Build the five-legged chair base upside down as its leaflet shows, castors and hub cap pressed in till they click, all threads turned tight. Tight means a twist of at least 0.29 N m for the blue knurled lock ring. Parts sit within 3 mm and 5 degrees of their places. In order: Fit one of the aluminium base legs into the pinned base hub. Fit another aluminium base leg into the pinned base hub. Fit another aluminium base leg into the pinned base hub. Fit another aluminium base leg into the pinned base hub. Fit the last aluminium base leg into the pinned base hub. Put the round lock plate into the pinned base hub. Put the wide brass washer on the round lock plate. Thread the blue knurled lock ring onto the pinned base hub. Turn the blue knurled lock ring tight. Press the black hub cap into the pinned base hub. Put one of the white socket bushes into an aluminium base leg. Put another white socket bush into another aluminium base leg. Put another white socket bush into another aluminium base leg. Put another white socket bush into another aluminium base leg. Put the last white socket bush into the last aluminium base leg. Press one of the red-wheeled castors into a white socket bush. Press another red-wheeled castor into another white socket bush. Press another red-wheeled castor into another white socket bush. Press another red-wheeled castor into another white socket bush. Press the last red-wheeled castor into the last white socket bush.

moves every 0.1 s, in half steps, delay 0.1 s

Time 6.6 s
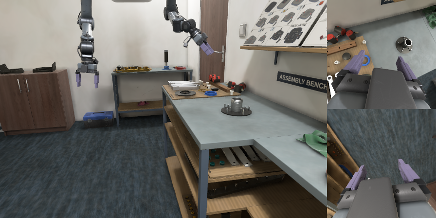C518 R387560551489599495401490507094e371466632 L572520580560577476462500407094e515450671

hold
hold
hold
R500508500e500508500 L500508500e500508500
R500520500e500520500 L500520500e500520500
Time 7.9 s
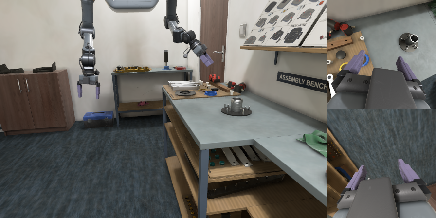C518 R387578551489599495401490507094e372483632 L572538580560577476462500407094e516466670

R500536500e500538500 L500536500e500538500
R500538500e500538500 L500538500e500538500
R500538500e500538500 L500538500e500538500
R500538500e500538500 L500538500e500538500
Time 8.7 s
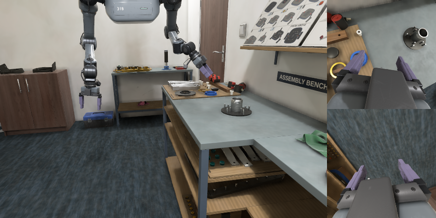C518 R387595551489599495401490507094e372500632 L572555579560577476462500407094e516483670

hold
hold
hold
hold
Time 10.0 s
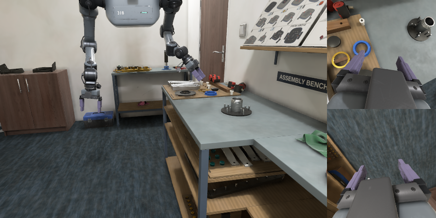C518 R387598551489599495401490507094e371504632 L561560587560577476462500407094e507480675

L439514546500498504500e640484511
L429516567502496506490e628486499
L418520580501492513500e603486494
L413522591502488522490e591484490
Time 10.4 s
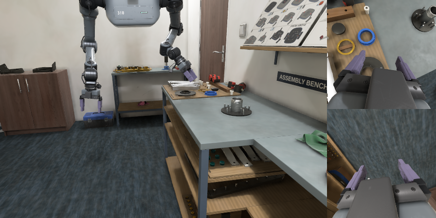C518 R388598551489599495401490507094e371504632 L547563597557578476463499407084e528476677

L421522600502484529500e591480483
L427520605503482534486e595476475
L433518611506478539500e603472465
L438518615509474544490e609468455
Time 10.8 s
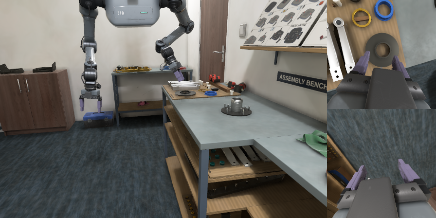C518 R387598551489599495401490507094e371504632 L529567619542589482474493404060e548472673

L447516621511472543500e603468446
L456510625510474539493e594480435
L466506626510476531500e575496436
L477506628510480527497e553508442
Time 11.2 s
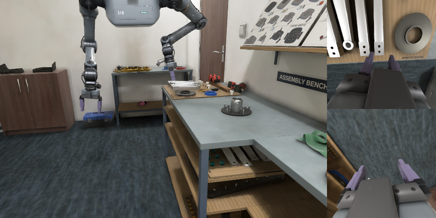C518 R387598551489599495401490507094e371504632 L517570645515599493496494400043e570466662

L489504628507484519500e533516458
L501500628506488513500e511524472
L508498621503490508500e496522490
L514498612502494503500e483510513
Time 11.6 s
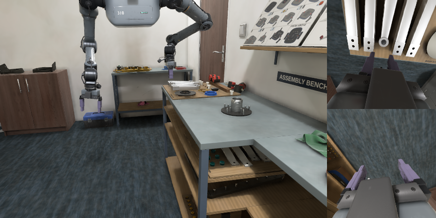C518 R387598551489599495401490507094e371504632 L514570674501600500509500400040e577469653

L512498590503496501500
L509498563
L505500530
L502500511500500500500
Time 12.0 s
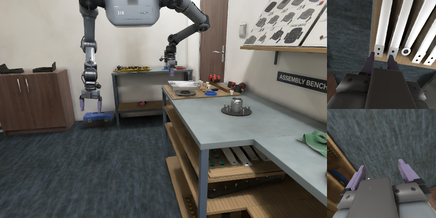C518 R387598551489599495401490507094e371504632 L516570693500600500513500401040e573470657

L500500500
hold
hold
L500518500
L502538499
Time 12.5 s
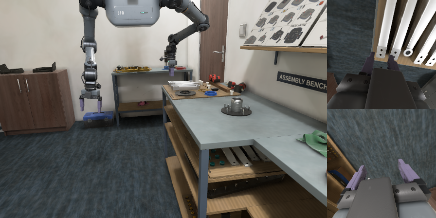C518 R387598551489599495401490507094e371504632 L517570695500600500513500401040e572470658

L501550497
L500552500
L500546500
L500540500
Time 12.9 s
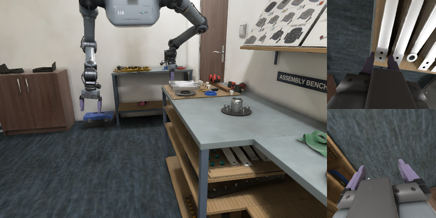C518 R387598551489599495401490507094e371504632 L517580695500600500513500401040e570474658

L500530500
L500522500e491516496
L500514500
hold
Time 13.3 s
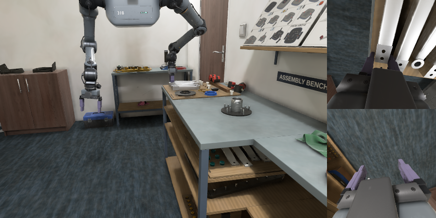C518 R387598551489599495401490507094e371504632 L517587695500600500513500401040e567477657

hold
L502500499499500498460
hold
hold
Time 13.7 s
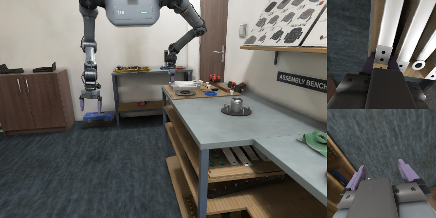C518 R387598551489599495401490507094e371504632 L517588695500600500513500401040e567478657

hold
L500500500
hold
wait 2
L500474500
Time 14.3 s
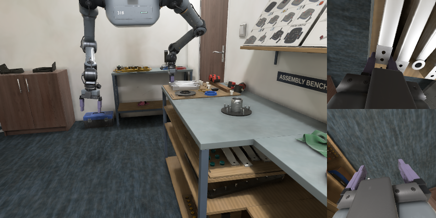C518 R387598551489599495401490507094e371504632 L517588695500600500513500401034e567478657

L501446497
L508430486502508499500
L515432464500518500500
L526456425499534498500
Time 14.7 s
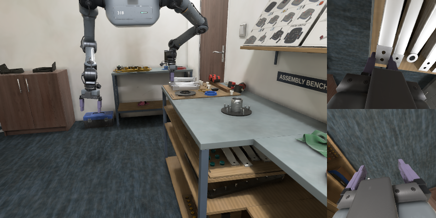C518 R387598551489599495401490507094e371504632 L517578693500600500510500400034e571473656

L536484392499548498500e559486436
L541496374500554500500
L541496374500554500500
L540496377499554498500
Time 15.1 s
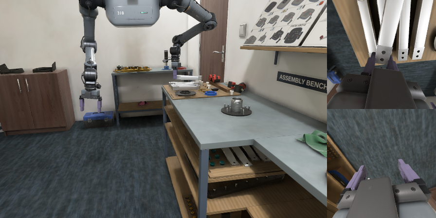C518 R387598551489599495401490507094e371504632 L524572671499600500476500403034e585468643

L539498378499554498500
L539498375499552498500
L541496374499550498500
L542496376499550498500
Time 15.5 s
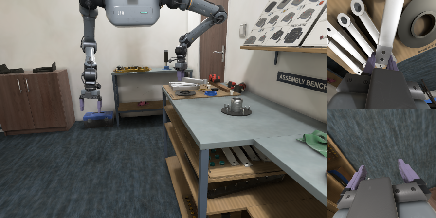C518 R387598551489599495401490507094e371504632 L533572644499600501438500421034e595459628

L539498375499550498500
L539498375497550499500
L539496375497550499500
L540496377500548500500
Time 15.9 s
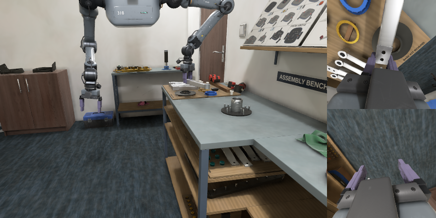C518 R387598551489599495401490507094e371504632 L542571616500600501413500451034e600447616

L540496377500548500500
L540496377499550498500
L539496378499550498500
L540496377497550499500
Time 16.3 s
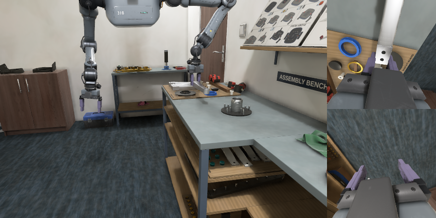C518 R387598551489599495401490507094e371504632 L552570588499600501401500488034e601445611

L540496377497550499500
L540496377496550498500
L539496375497548499500
L539496375497548499500
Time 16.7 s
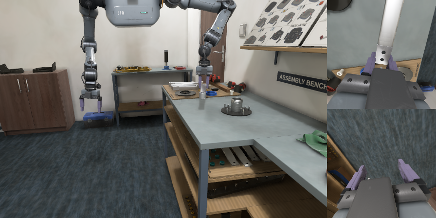C518 R387598551489599495401490507094e371504632 L561570561500600501404500527034e600456606

L539496375497550499500e482552442
L539496375497550499500
L541494374497550499500
L538496381497548499500
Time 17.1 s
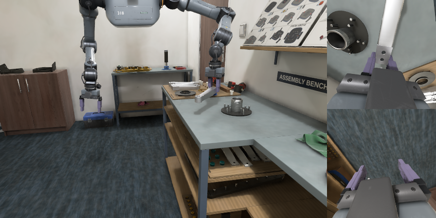C518 R387598551489599495401490507094e371504632 L570569533500600501421499562034e595469594

L535496390498546501500
L528496414498536501500
L519496440496524500500
L511498472497512499500
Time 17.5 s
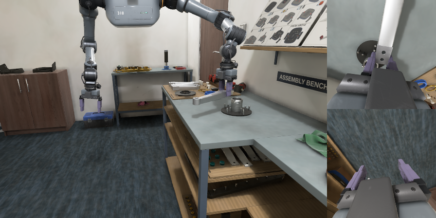C518 R387598551489599495401490507094e371504632 L577569509500600501447499584034e589475576

L503500493498504501500
hold
L500498500
L499498498
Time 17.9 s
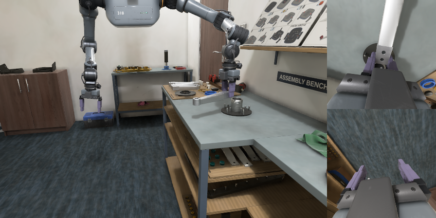C518 R387598551489599495401490507094e371504632 L579569506501600500452500587034e587476574

L491498489499500503500
L482500483
L478500481
L483498485
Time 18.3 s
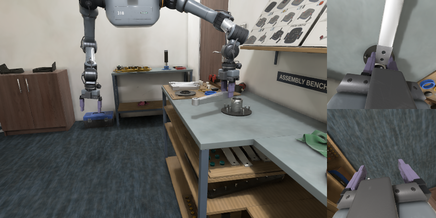C518 R387598551489599495401490507094e371504632 L577569504500600500452500587034e586476572

L492498491
L498498497
hold
hold
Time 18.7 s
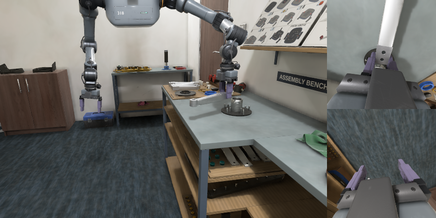C518 R387598551489599495401490507094e371504632 L574569502500600500451500587034e585477570

L510482508
L521468515e522472517
L525466517e526462514
L519470514e522466512
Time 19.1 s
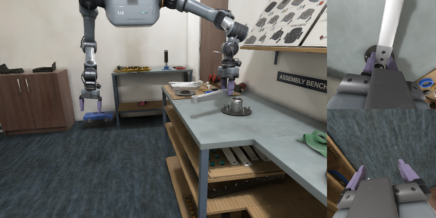C518 R387598551489599495401490507094e371504632 L577565504500600500452500587034e587474572

L510482508e513480509
hold
L499500498499500503500
L499498498
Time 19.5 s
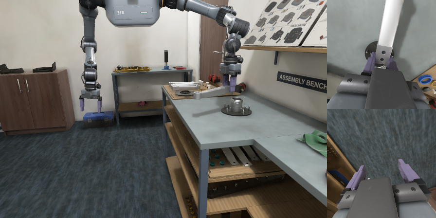C518 R387598551489599495401490507094e371504632 L579562506500600500452500587034e590470573

L497498499
L487498491
L478498483e494500483
L475498480e493496478
